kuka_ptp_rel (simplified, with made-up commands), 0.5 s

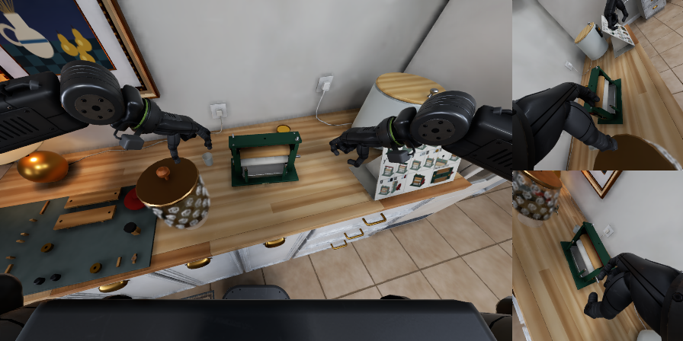R joints 93 79 -86 128 88 -58 10, 437 -234 312, 0 1 -100, 76 65 1, 15, tips 14 20 91, 15 59 92, 5 36 62, -9 34 55, -18 33 50. L joints 112 67 -99 129 96 -57 12, 424 156 352, 0 0 -100, -63 78 0, 70, tips 12 2 105, 20 -81 105, 5 -80 105, -9 -34 55, -18 -33 50. Torso joints 910. Base. Head 0 52. Camera 127 -1 658, 61 0 -79, 0 -100 0

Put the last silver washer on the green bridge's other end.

R: PTP_REL {A1 -0.13, A2 0.59, A3 0.31, A4 0.46, A5 0.20, A6 -0.10, A7 -0.15}
R: GRIP(15.1)
L: PTP_REL {A1 0.06, A2 0.04, A3 0.03, A4 0.15, A5 -0.04, A6 -0.03, A7 0.14}
L: GRIP(69.7)
